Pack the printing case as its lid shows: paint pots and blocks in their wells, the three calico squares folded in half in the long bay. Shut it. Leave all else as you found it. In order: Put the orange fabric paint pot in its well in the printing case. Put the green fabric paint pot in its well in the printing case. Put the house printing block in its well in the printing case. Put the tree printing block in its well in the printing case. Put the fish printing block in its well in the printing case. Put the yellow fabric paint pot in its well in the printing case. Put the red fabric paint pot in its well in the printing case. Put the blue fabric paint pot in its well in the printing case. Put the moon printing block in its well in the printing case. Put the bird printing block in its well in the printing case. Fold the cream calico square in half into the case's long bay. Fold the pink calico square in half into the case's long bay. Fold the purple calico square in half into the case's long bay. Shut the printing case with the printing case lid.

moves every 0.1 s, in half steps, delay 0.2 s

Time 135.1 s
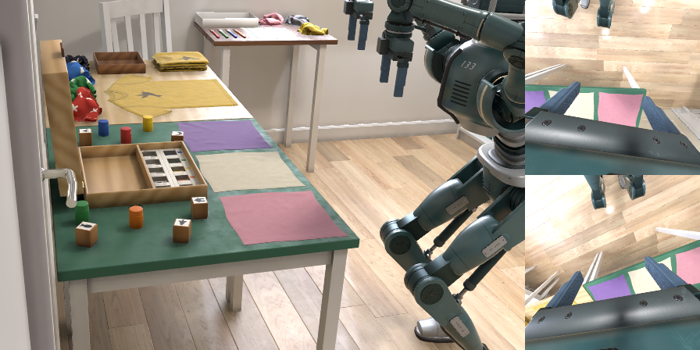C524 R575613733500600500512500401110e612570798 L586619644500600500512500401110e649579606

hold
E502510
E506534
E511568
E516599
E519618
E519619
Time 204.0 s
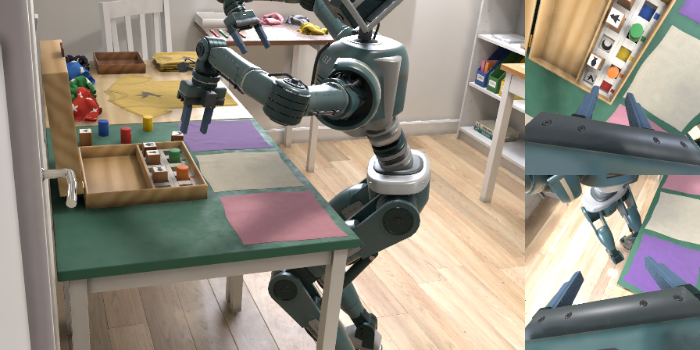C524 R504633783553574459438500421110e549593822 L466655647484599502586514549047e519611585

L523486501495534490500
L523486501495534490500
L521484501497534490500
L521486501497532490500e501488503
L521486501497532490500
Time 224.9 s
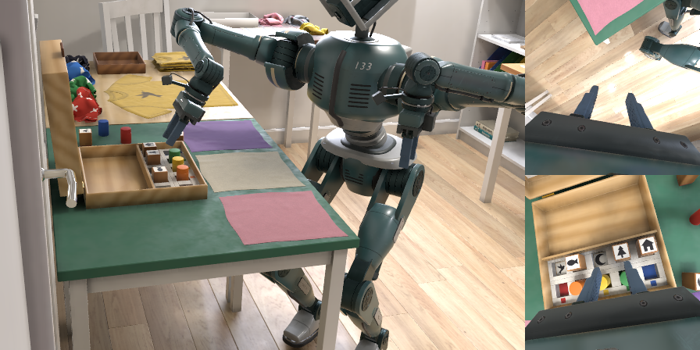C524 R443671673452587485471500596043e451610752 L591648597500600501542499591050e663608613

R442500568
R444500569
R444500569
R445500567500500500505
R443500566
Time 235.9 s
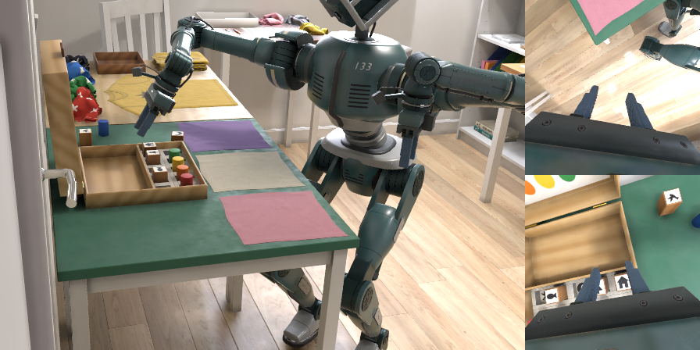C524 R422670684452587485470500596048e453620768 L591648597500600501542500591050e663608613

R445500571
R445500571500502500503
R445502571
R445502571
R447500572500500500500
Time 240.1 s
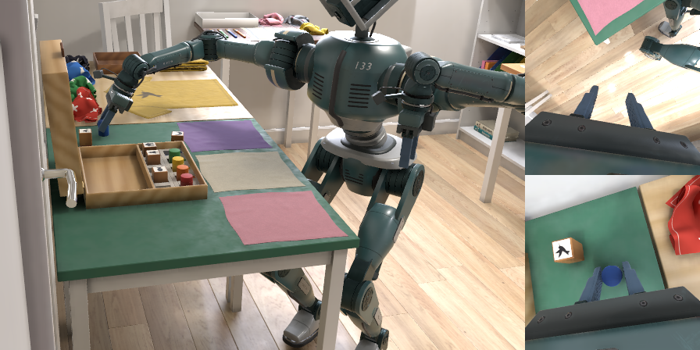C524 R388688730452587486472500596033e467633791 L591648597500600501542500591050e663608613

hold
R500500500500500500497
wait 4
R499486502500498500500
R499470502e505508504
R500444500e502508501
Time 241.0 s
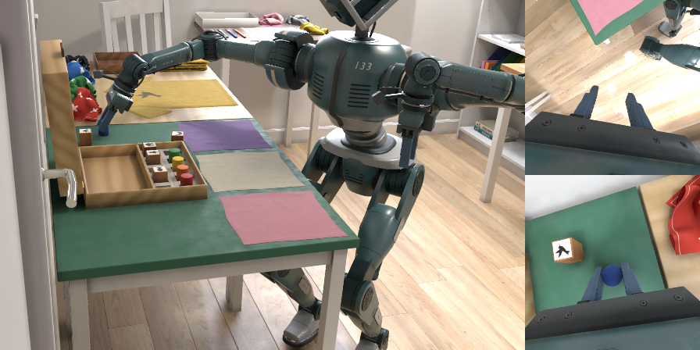C524 R388687730452587486471500596031e467633791 L591648597500600501542499591050e663608613

R503426499
R511424493
R521438484
R540462468
R559486456
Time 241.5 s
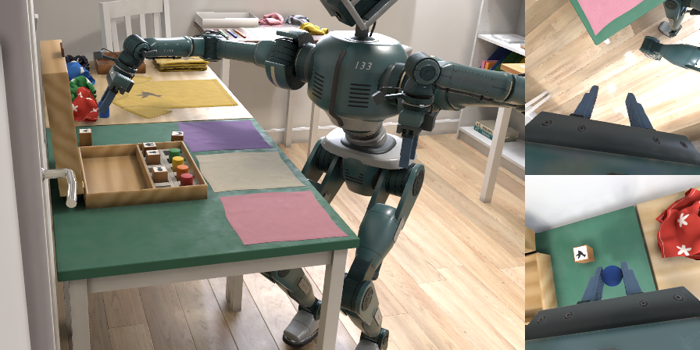C524 R390670728452587485471500596031e467634791 L591648597500600501542500591050e663608613

R570496450
R571498448e497502497
R571498448500498500500
R571500448
R571500448
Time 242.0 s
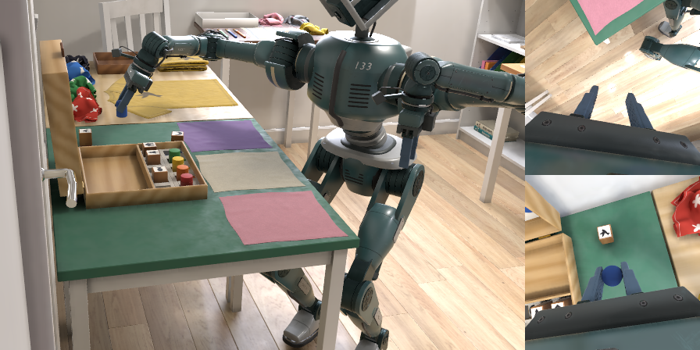C524 R408667715452586485471500596031e466634790 L591648597500600501542499591050e663608613

R571500448
R571498448
R574498447
R574498447
R570502450500498500500
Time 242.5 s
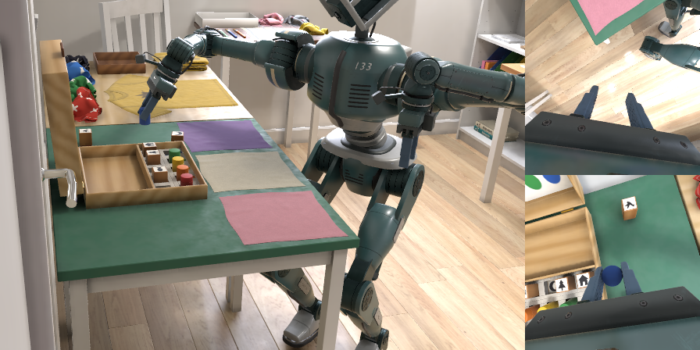C524 R428667701452586485470500596031e461628784 L591648597500600501542500591050e663608613

R565506452
R556516459e479468454
R537542471
R516562487
R503558497
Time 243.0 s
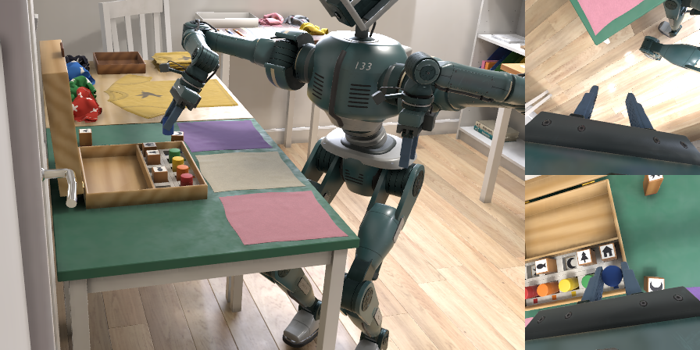C524 R443672690452586485470500595031e455621772 L591648597500600501542500591050e663608613

R500536500
R500518500
hold
hold
hold
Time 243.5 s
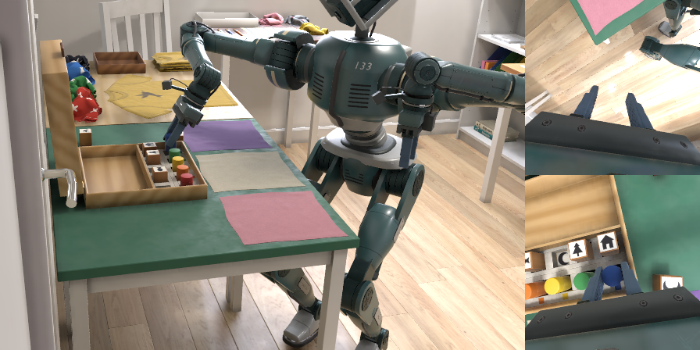C524 R444681689452586485469500595031e454622770 L591648597500600501542500591050e663608613

R499500502
R499504502
R500510500
R500514500
R500516500
R500516500
R500514500
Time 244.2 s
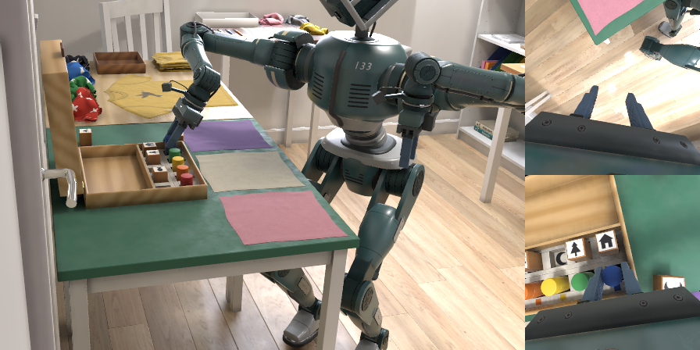C524 R444683690452586485470500595031e454623770 L591648597500600501542500591050e663608613

R500510500
R500506500
R500502500500500500505
hold
hold
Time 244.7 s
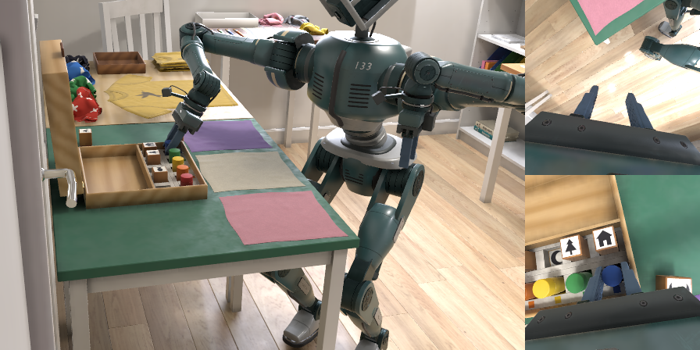C524 R444686690452586485469500595031e454623770 L591648597500600501542500591050e663608613

hold
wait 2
R500488500501502498500
R501472498
R500450500500500500500
R501438503500496500503
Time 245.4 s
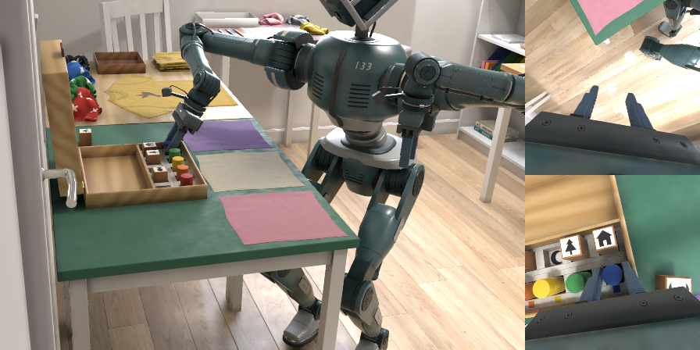C524 R444684689453587485470500595036e454623770 L591648597500600501542500591050e663608613

R500450506500486500500
R500474511500476500503
R503492516500470500500
R502500518500468500500
R502504518501466498500
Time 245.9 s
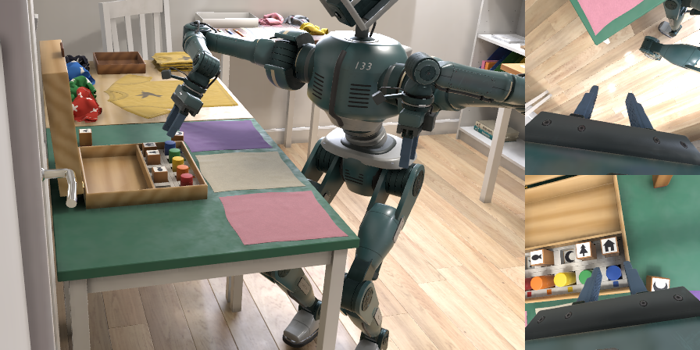C524 R444673691455587479458500591040e458625778 L591648597500600501542499591050e663608613

R504506519501464498504
R503506520500464500500
R503504520500466500500e535536537
R504504519500466500500
R504504519500464500504
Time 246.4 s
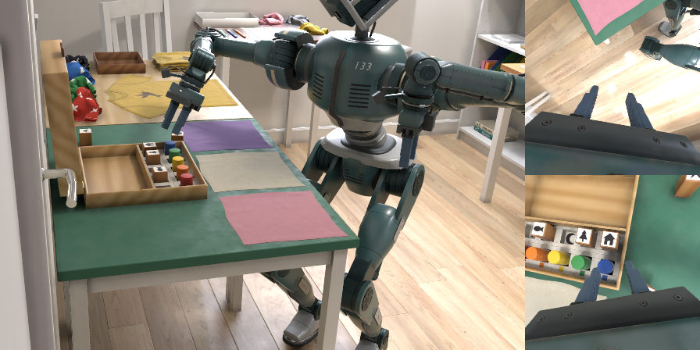C524 R445674696465587466431500573044e467634791 L591648597500600501542499591050e663608613

R505504521503464499500
R505504521503464499500
R503504520500466500500
R505504521500466500505
R505504521502466501500e521518512
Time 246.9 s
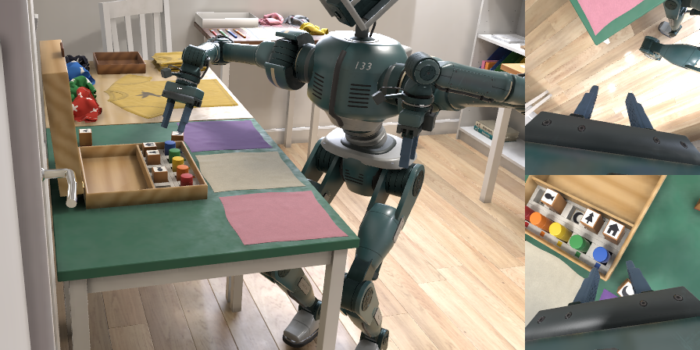C524 R446675702478588457411501546048e475640798 L591648597500600501542499591050e663608613

R505506521502466501500
R506504519500464500500
R505504521501464498504
R504504523502464501500
R505504521502468501500
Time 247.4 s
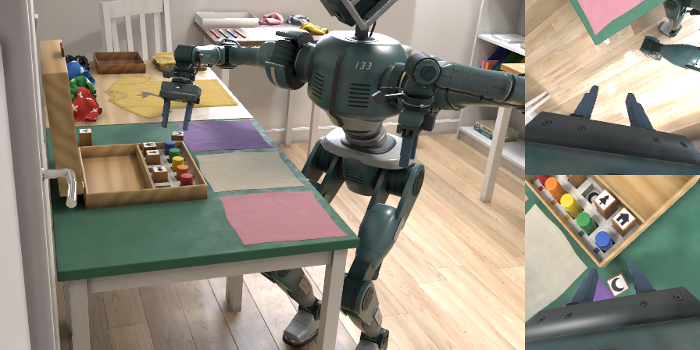C524 R447676707493588453401501515057e480643801 L591648597500600501542500591050e663608613

R503502516502476501500e504508501
R501502509500484500500
R500502504
hold
hold
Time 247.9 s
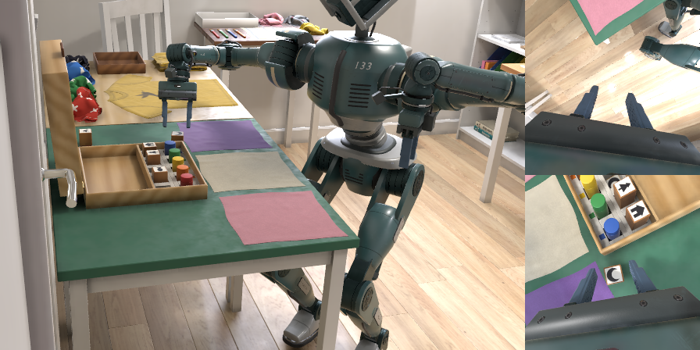C524 R448677712504588453400500492057e482644802 L591648597500600501542499591050e663608613

hold
R500510500502498501500
R501522503
R501538503499500502500
R500548504499502502497
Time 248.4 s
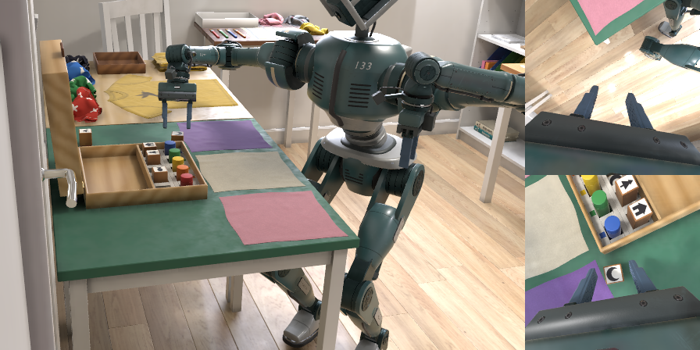C524 R448679712504589454400500492057e482644802 L591648597500600501542500591050e663608613

R499542504e507506503
R499528502e506508502
R500514500
hold
hold
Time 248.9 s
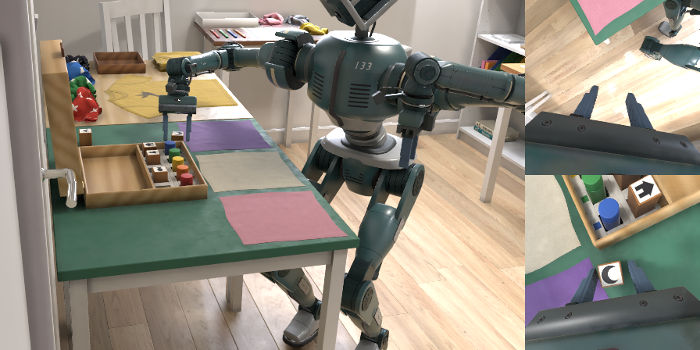C524 R448688712503588453400499492054e484645803 L591648597500600501542500591050e663608613

R500498500500500500497
hold
R500500500500500500497
hold
R500500500500500500497
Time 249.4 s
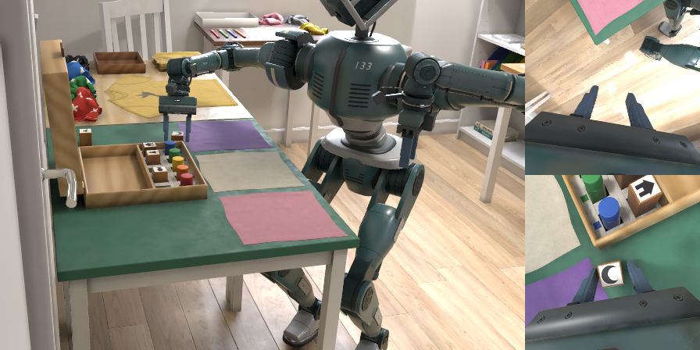C524 R448688713503588453400499492048e484645803 L591648597500600501542500591050e663608613

hold
R500500500500500500497
hold
R500500500500500500497
hold
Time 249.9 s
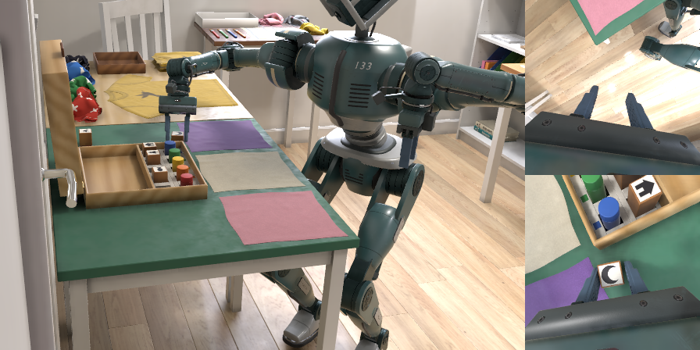C524 R448688713503588453400499492042e484645803 L591648597500600501542500591050e663608613

R500500500500500500497
hold
R500500500500500500497
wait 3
R500488500
R500470500499502497500
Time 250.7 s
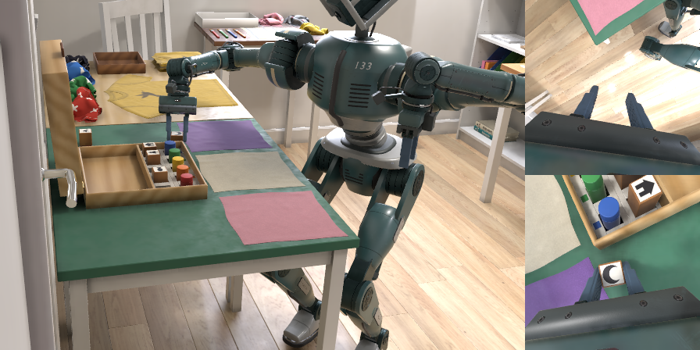C524 R448688713503588453400500492036e484645803 L591648597500600501542500591050e663608613

R500446500
R500428500e489500494
R500424494500504500500e483500489
R497436486500508500500
R494460470500518500500
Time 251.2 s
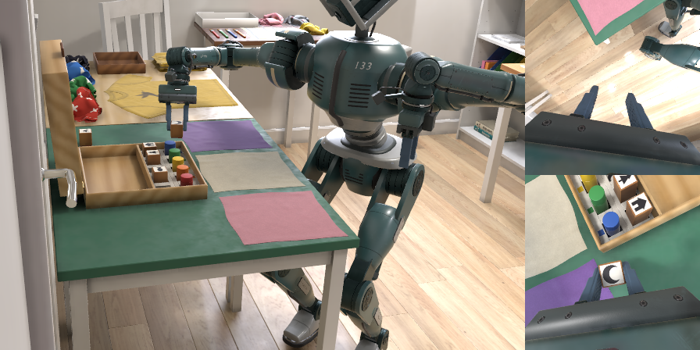C524 R448675713503588453400500494035e482644802 L591648597500600501542499591050e663608613

R491482456500528500500
R491496450500534500500
R491500450500534500500
R489498449500536500500
R489498449500536500500
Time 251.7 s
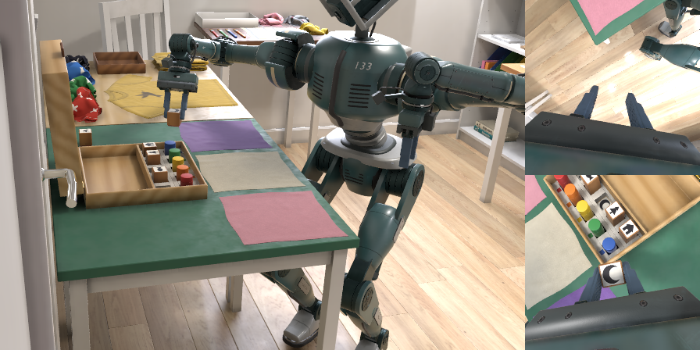C524 R446668702493588454401500516035e473638796 L591648597500600501542500591050e663608613

R489498449500536500500
R491498450500534500500
R491498450500536500500
R491498452498536499500
R491498452498536499500
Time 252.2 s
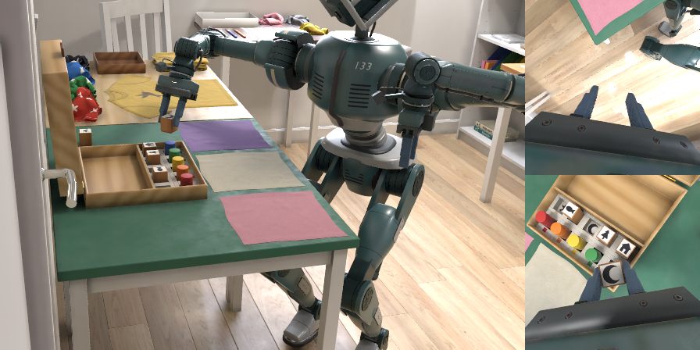C524 R444668688478589459412500547035e461628784 L591648597500600500542500591050e663608613

R491498450500536500500
R491498450500534500500e470460427
R491498452499534502500e476458429
R492498454500536500500
R492500452500536500500
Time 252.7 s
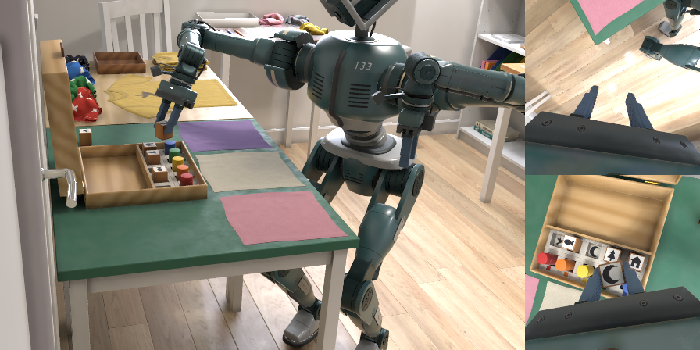C524 R441667675466589468432500573035e453618765 L591648597500600500542500591050e663608613

R493498450500536500500
R494500453500534500500
R495506456498530499500
R495518464500526500500
R496540477500518500500
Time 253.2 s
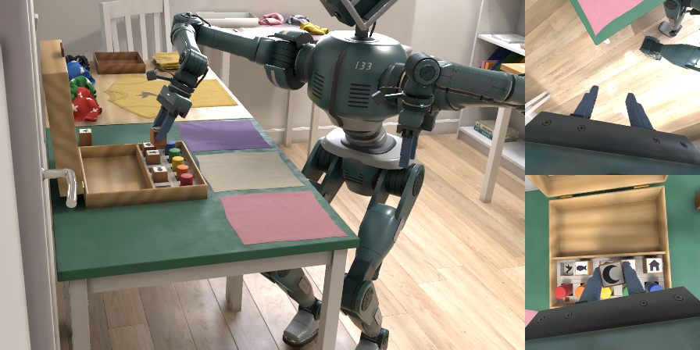C524 R439668662457589482460500592035e450611744 L591648597500600500542500591050e663608613

R498562489
R499556497
R500538500
R502518501
hold
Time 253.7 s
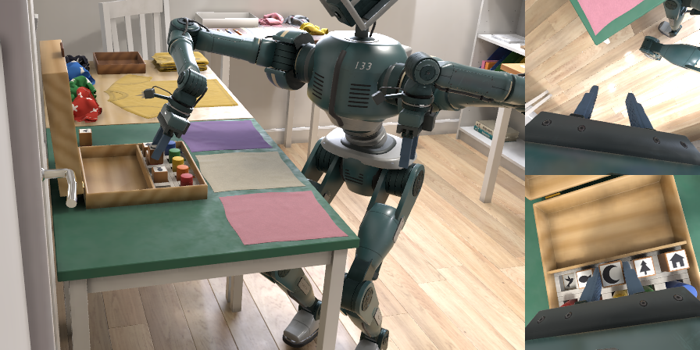C524 R438679658456589486470500595035e449615737 L591648597500600501542500591050e663608613

hold
hold
R500502500
R502504501499500502500
R502510501
R500514500e501500492
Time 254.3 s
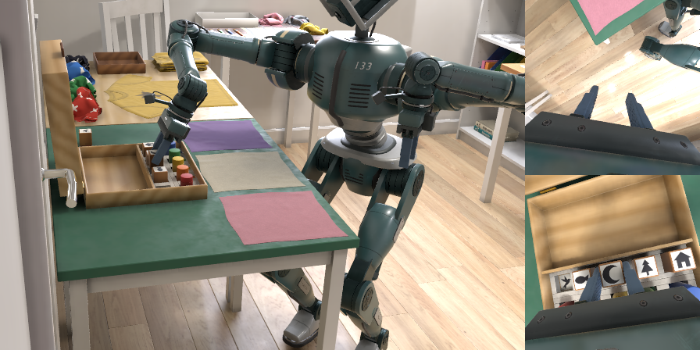C524 R439681658456588486470500595035e449615737 L591648597500600501542500591050e663608613

R500516500e501500492
R500516500e500504494
R500516500e500504494
R500512500
R500506500
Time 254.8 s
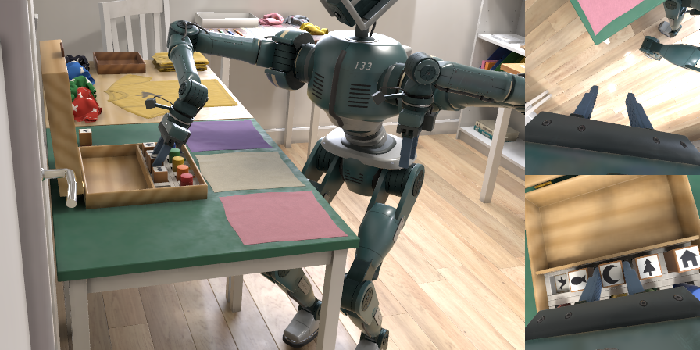C524 R439685658455588486470500595035e449616736 L591648597500600501542500591050e663608613

R500502500500500500504
hold
hold
hold
R500486500
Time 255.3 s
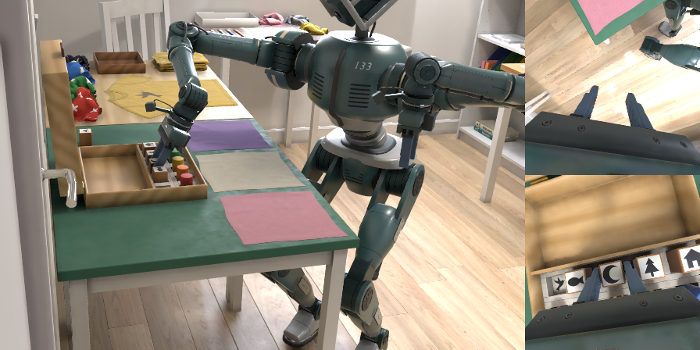C524 R439686658455588486470500595039e449616736 L591648597500600501542500591050e663608613

R502468501
R501444503
R495430507501498498500
R483444521501488498500
R471466536501476496503
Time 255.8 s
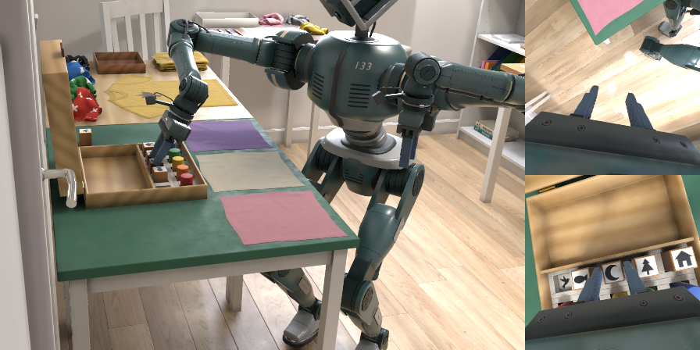C524 R439677658455588485469500595039e449613739 L591648597500600501542499591050e663608613

R462486550501470496500
R455494556501466496500
R454496560503464497500
R456496560503464497500
R456498560503462497500
